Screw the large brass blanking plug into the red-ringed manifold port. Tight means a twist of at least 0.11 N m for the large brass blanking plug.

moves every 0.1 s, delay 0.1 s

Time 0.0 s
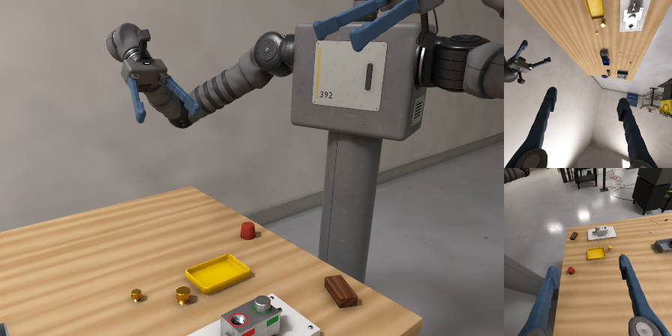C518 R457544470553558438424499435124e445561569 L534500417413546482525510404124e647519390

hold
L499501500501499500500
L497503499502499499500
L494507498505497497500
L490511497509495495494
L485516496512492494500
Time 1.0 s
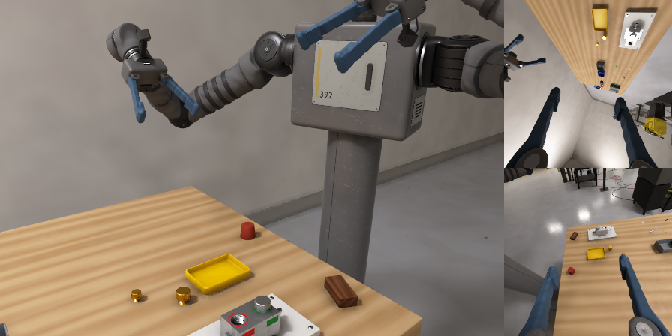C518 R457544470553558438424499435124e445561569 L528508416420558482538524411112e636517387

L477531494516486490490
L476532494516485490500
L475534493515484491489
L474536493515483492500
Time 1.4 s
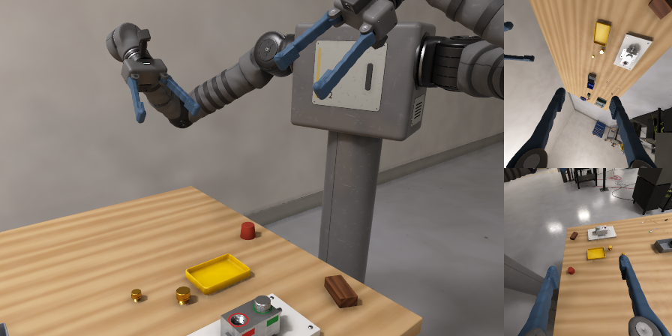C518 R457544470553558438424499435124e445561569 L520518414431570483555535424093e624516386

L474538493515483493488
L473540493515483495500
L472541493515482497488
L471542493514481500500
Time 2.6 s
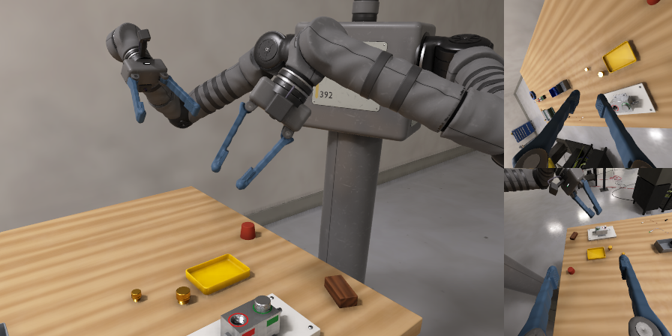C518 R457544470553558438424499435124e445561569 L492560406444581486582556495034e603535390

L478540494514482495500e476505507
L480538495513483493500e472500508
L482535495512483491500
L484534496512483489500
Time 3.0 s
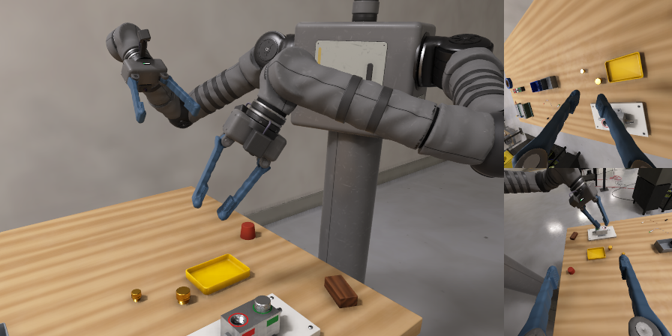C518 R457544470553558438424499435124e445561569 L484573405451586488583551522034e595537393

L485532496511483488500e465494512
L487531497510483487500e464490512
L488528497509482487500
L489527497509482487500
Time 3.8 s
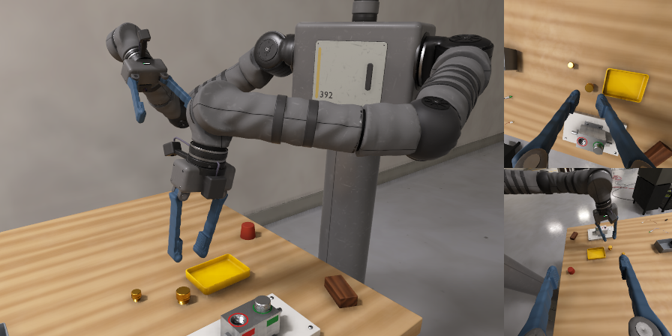C518 R457544470553558438424499435124e445561569 L475594402482598496575516564034e570534403

L495518499503484488500
L496514499502488491500
L497509500501491494500
L499505500
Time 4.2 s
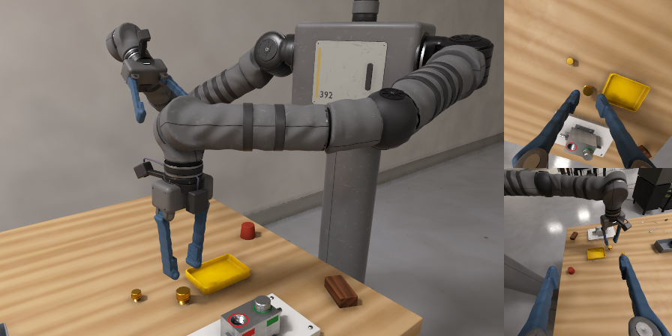C518 R457544470553558438424499435124e445561569 L473601402498600500563501578034e556532414

L499502500500497498500
hold
hold
hold
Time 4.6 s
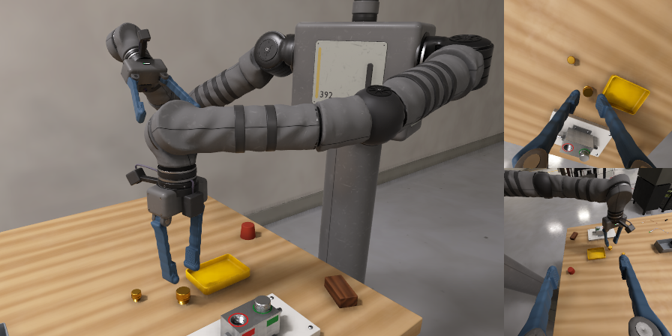C518 R457544470553558438424499435124e445561569 L473602402500600500560500580034e555532416

hold
L501505499
L501510499
L502517499
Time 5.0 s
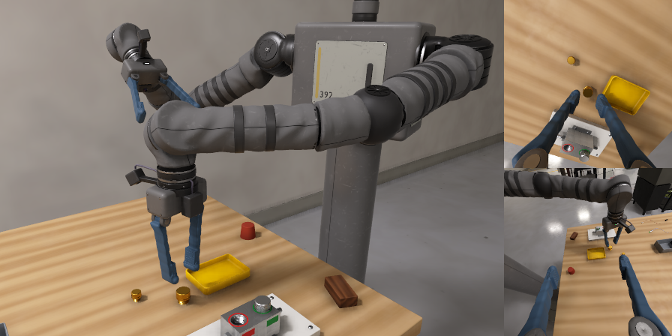C518 R457544470553558438424499435124e445561569 L473602402500600500560500580034e554532416

L501522499
L501523500
L501521500
L500517500
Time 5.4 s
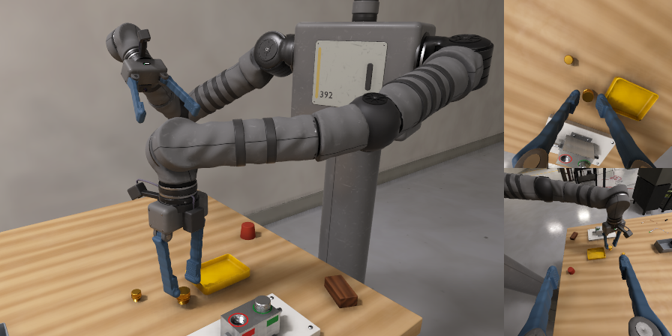C518 R457544470553558438424499435124e445561569 L473610401500600500560500580034e554536418

L500514500
hold
L500504500
hold
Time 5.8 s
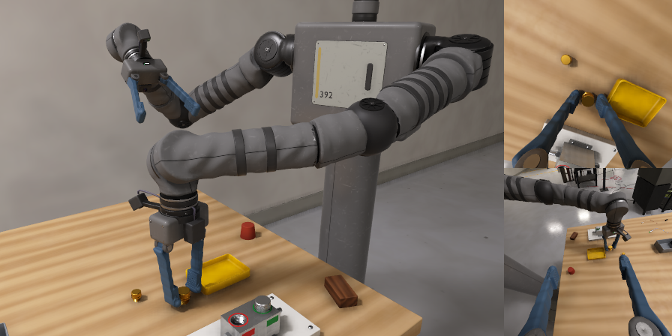C518 R457544470553558438424499435124e445561569 L473614401500600500560500580034e554537419

L500500500500500500466
hold
hold
hold
hold
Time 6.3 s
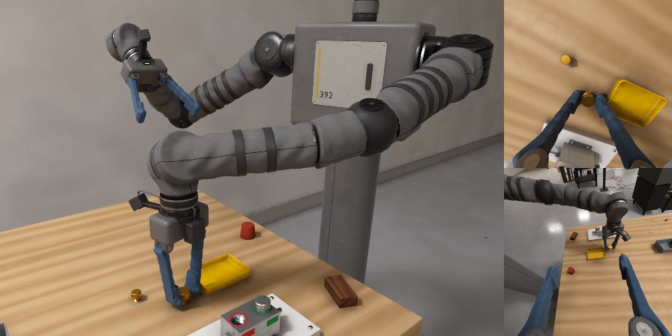C518 R457544470553558438424499435124e445561569 L473614401500600500560500580025e554538419

hold
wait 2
L500495500500499500500
L501489499500497500500
L504479495500492500500
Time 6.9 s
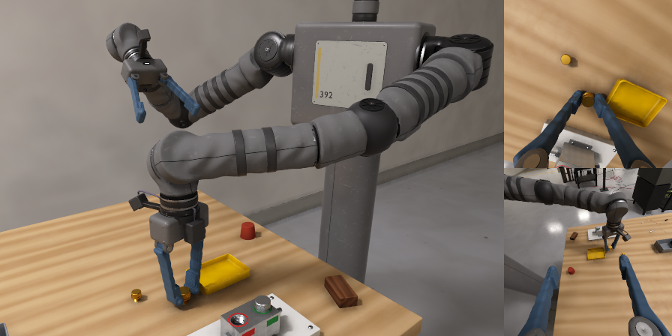C518 R457544470553558438424499435124e445561569 L473614401500600500560500580024e554537419

L509473490500487500500
L515469483500482500500
L520470479500479500500
L524473475500477500500
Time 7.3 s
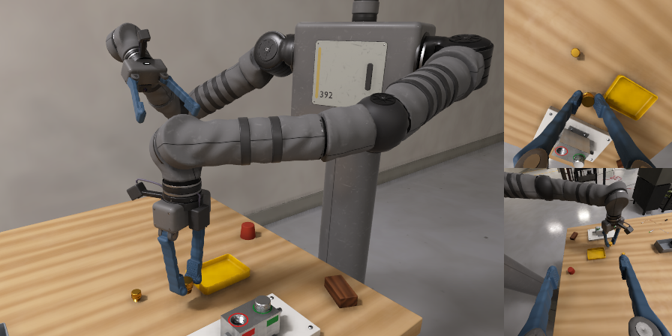C518 R457544470553558438424499435124e445561569 L475606399500600500549500587024e558534414

L526478473501476500500e525487476
L527481471501475500500
L528485471500475500500
L528488471500476500500
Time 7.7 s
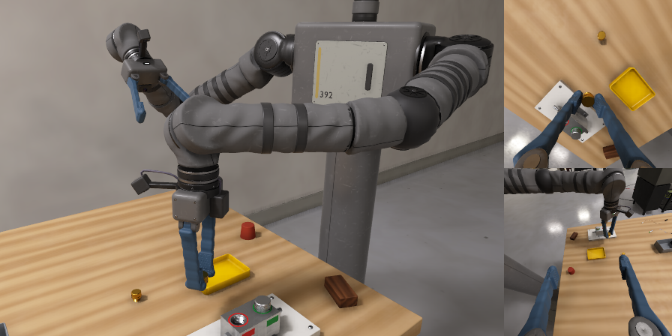C518 R457544470553558438424499435124e445561569 L485597388500600500519500598024e568530404

L527491472500476500500
L526494472501476500500
L525498474500476499500
L521502478500478499500
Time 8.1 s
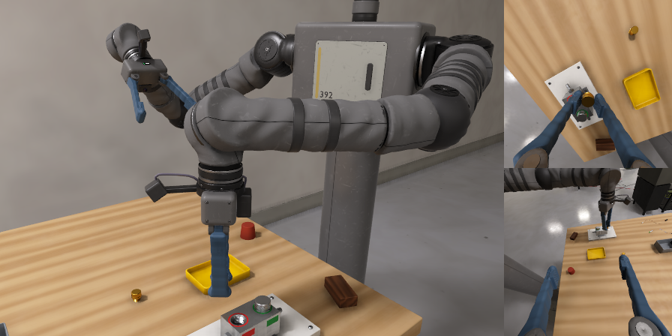C518 R457544470553558438424499435124e445561569 L493594380499600500495500600024e574529400

L516505483500481499500
L510506489500486500500
L506506494500491500500
hold
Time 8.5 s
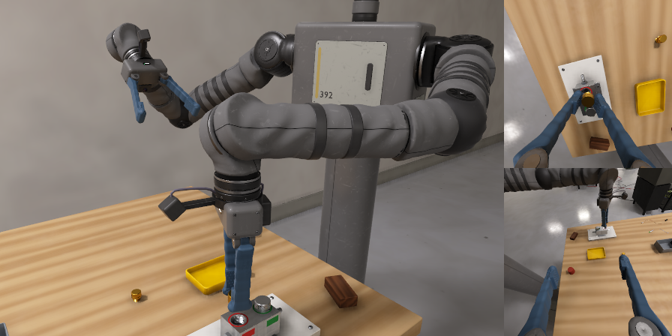C518 R457544470553558438424499435124e445561569 L499595374500600500472500596024e579530397

L501502499
L500500499500499500500
hold
L500500500
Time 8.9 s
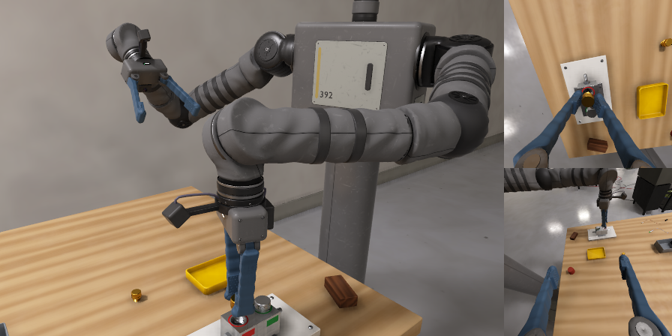C518 R457544470553558438424499435124e445561569 L499596373500600500468500595024e579531397

hold
L500502500
L500505500
L500507500
L499507500
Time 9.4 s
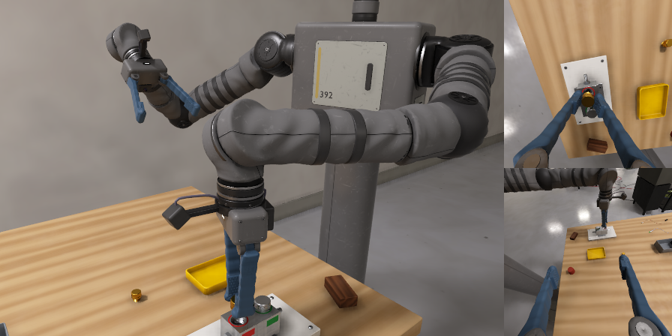C518 R457544470553558438424499435124e445561569 L499597373500600500468500595024e579532398

L500507500
L500506500
L500506501
L500505500
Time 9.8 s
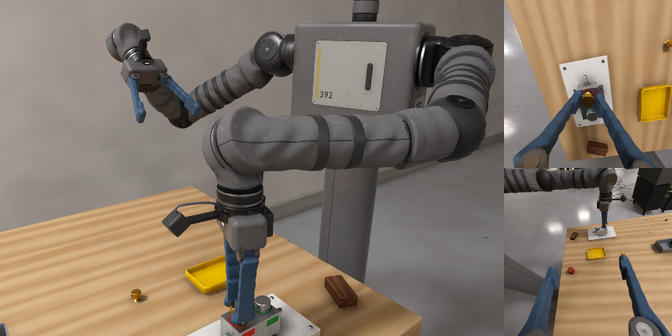C518 R457544470553558438424499435124e445561569 L499599373500600500468500595024e579533398

hold
L500502500
hold
hold
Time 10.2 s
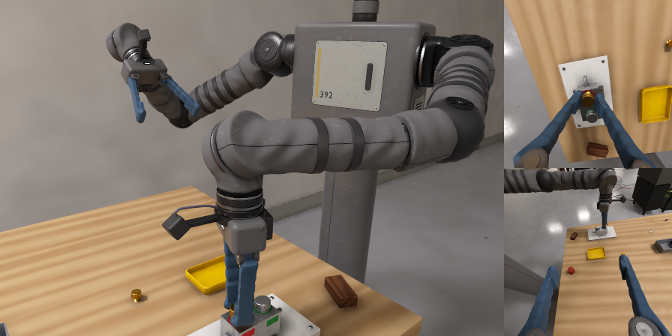C518 R457544470553558438424499435124e445561569 L499600373500600500468500595024e579533398

L500502500500523500500
L500502500500546500500
L500502500500564500500
L500502500500570500500
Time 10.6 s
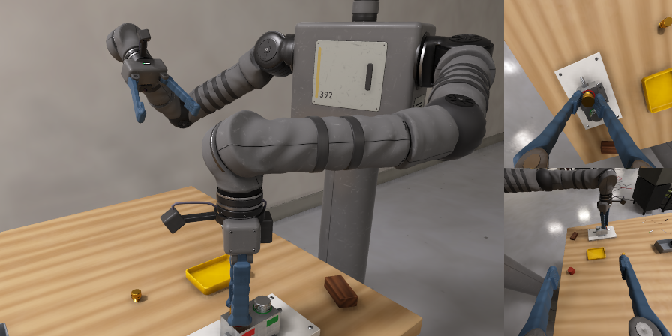C518 R457544470553558438424499435124e445561569 L499600373500600500497500600024e579532398

L500502500500572500500
L500502500500572500500
L500502500500572500500
L500502500500572500500
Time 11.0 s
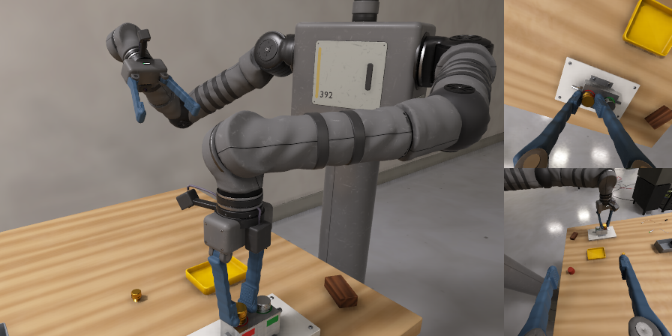C518 R457544470553558438424499435124e445561569 L499600373500600500572500570024e579528397

L500502500500572500500
L500502500500572500500e499495500
L500502500500571500500
L500501500500571500500
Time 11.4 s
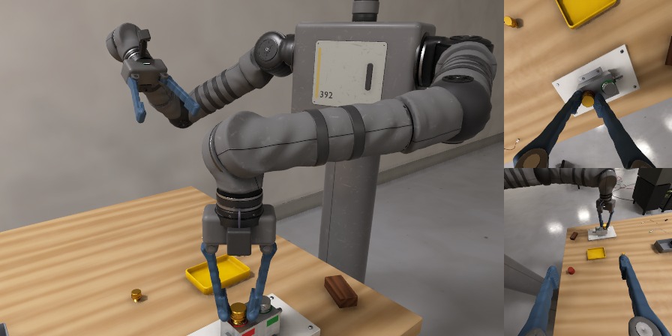C518 R457544470553558438424499435124e445561569 L499600373500600500599500483024e579525397

L500501500500572500500
L500501500500572500500
L500500500500571500500
L500500500500571500500
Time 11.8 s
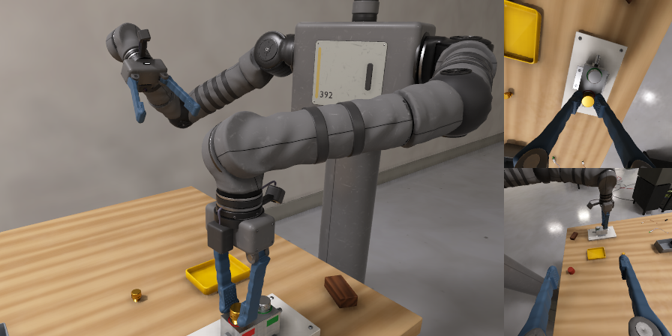C518 R457544470553558438424499435124e445561569 L499600373500600500562500422024e578523396

L500500500500571500500
L500500501500572500500
L500499501500572500500
L500499501500572500500
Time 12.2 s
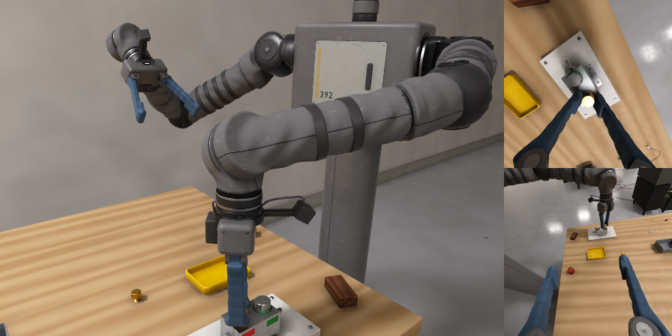C518 R457544470553558438424499435124e445561569 L499600373500600500484500401024e578520396

L500499501500571500500
L500498501500571500500
L500498500500571500500
L501498500500572500500
